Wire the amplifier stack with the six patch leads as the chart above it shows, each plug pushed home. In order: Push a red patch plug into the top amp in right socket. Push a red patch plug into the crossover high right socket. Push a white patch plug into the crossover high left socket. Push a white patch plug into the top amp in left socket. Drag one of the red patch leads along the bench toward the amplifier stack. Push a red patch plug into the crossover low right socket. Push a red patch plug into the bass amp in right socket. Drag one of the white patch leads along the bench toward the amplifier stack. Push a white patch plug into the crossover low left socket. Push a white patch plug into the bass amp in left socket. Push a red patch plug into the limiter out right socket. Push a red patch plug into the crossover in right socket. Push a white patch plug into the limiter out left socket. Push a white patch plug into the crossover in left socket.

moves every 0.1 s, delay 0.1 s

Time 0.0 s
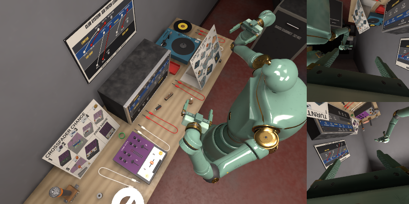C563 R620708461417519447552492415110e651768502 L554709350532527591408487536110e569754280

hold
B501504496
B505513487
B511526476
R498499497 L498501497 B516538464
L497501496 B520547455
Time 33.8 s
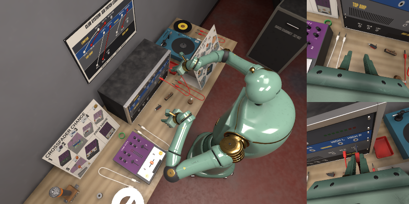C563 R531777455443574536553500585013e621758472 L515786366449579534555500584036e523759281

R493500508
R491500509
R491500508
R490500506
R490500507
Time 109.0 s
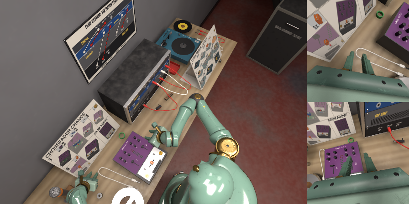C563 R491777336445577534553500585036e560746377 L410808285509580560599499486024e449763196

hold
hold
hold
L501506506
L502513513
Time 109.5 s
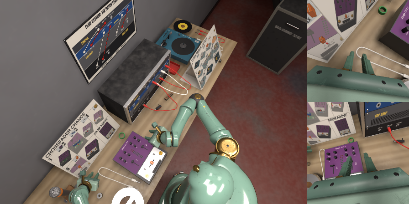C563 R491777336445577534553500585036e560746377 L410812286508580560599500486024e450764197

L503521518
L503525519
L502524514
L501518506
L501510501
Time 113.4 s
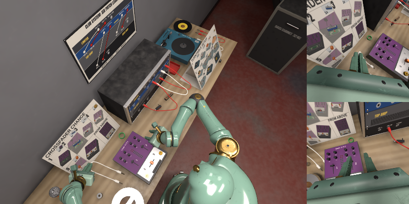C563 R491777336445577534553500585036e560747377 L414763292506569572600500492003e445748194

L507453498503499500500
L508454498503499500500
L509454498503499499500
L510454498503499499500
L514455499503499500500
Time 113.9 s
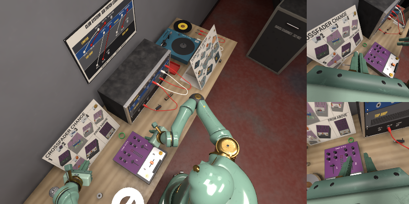C563 R491777336445577534553500585036e560747377 L418741291505566575600500494003e444737193

L518458501503499500500
L523463505
L528468509502501500500
L532475513502501500500
L534480515502501500500
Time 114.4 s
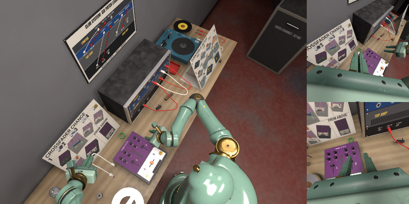C563 R491777336445577534553500585036e560746377 L432722295505563578600500494003e444729195

L532485514502502500500
L526490512
L515495507
hold
hold
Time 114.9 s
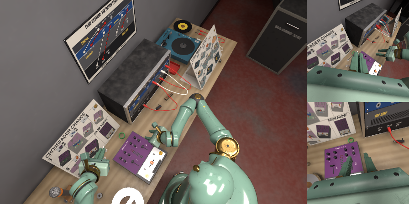C563 R491777336445577534553500585036e560746377 L441719300506562578600500492003e444726198

hold
hold
hold
hold
B500499500
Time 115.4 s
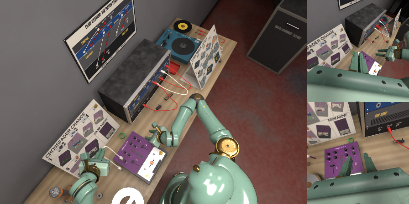C563 R491777336445577534553500585036e560746377 L441719300506562579600500492003e444726198

B499494500
B499487500
B498479500
B497471500
B496465500
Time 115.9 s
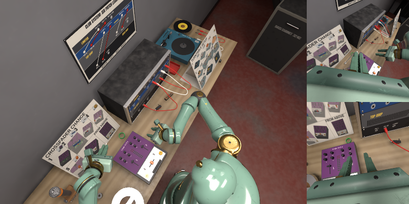C563 R496777342446577534553500585036e565746384 L446719306506562579600500492003e450726205

B496459499
B495453499
B495449500
B495446500
B494444500
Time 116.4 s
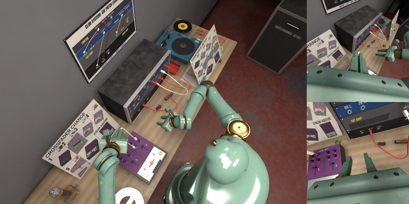C563 R514777365445577534553500585036e581746404 L464719329506562579600500492003e465726225

B494444499
B494444499
B494446500
B495449500
B495453500
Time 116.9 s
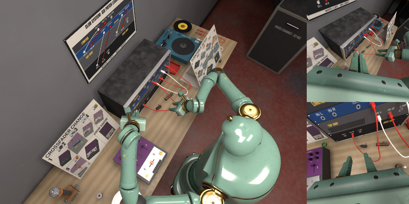C563 R531777386445577534554501584036e600747427 L481719350506562578600500492003e483726248

B496457500
B496463499
B497470499
B498478500
B499486500
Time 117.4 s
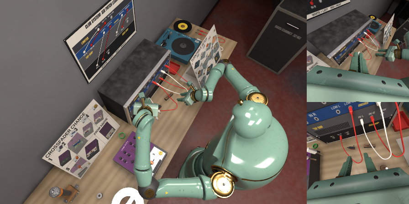C563 R543777401445577534554501584036e611747441 L493719365506562578600500492003e494726263

hold
hold
hold
hold
hold
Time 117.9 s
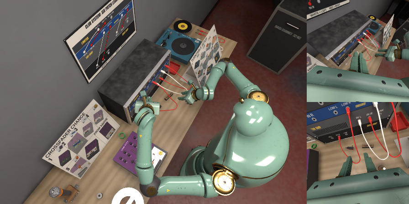C563 R543777401446577534554500584036e612746442 L493719365506562579600500492003e495726264

hold
hold
hold
hold
hold
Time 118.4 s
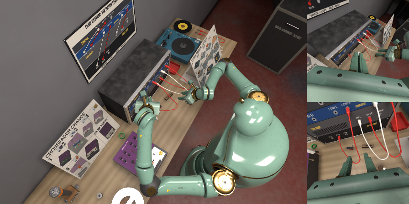C563 R543777401446577534554500584036e612746442 L493719365506562578600500492003e495726264

L492507503499501500500
L483515505499502500500
L478519507499503500500
L477520508499503501500
L478521508498502501500
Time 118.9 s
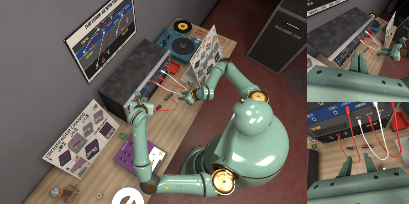C563 R543777401446577534554500584036e612746442 L484726368510563577599500487003e495730268

L479522507498502500500
L483525505498502500500
L487527504498502501500
L493528503497502501500
L498527501497502501500
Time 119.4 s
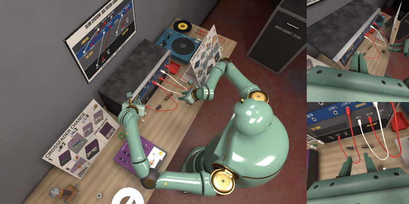C563 R543777401446577534554500584036e612746442 L476740371513566574599500483003e495736272

L503527499497502501500
L507524497497502501500
L512520494497501500500
L517518493497501500500
L521516492
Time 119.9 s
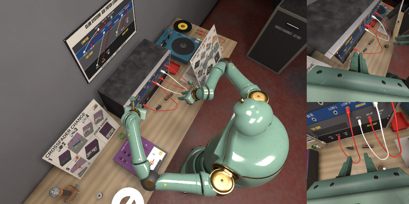C563 R543777401446577534554500584036e612746442 L481754369514571569598500480003e495742269

L524515491498501500500
L527514489498502500500
L529514489498502500500
L530516488498502500500
L531519488498503500500
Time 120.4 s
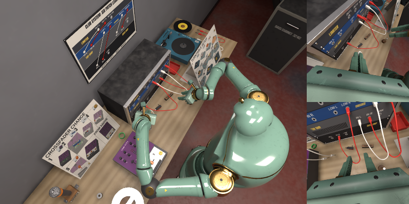C563 R543777401446577534554500584036e612747442 L496762364515573567598500478003e496746261

L531522488497504501500
L531525488496505501500
L531527488496505501500
L531528488496505501500
L530529488496505501500
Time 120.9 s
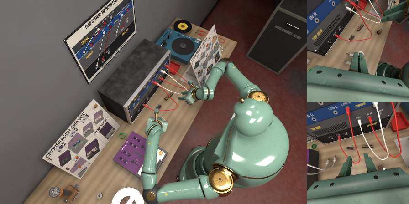C563 R543777401446577534554500584036e612747442 L511775358518577561596501471003e498751256

L529530489496505501500
L528532490496505501500
L527533490497504501500
L525534490497503501500
L523535491496503501500
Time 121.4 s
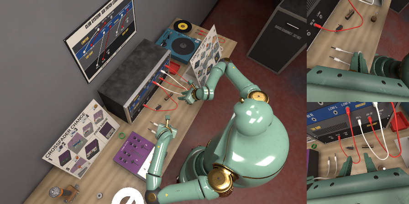C563 R543777401446577534554500584036e612746442 L526792353521581554593500464003e500759254

L522536492496503501500
L522537492497502502500
L522537492497502502500
L521536492497502501500
L519534492497502501500
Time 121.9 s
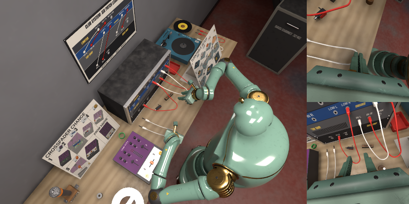C563 R543777401446577534554500584036e612746442 L537812349521585548591500459003e505769254

L517532493497501501500
L513528495
L509522496
L505512497
L502503499
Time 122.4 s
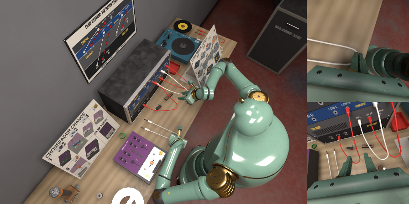C563 R543777401446577534554500584036e612746442 L543825346521587545591500459003e509777253

hold
hold
hold
L500499500500501500519
L500498500
hold
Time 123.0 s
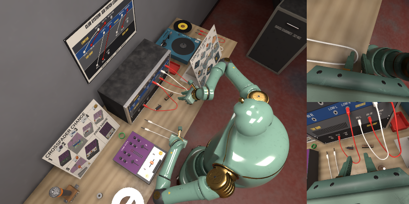C563 R543777401446577534554500584036e612746442 L543825346521587545591500458022e509776253

hold
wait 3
R493506493500499500500 L500487500500499500500
R485513486 L499473499500498500504
R478520479501498501500 L493467498501493500500
R474524475501497501500 L487470497502488500503
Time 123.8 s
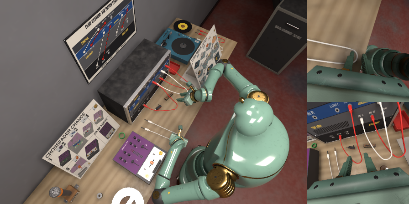C563 R538781398445576534553500585036e605750439 L543818346520587546592500460026e506772253

R472526472500497501500 L484478496503484500500
R471527472500496501500 L482485495503482500503
R471527472501496501500 L482489495503482499500
R471527472501497501500 L481490495503482499503
R471527471500497501500 L481491495502482500500
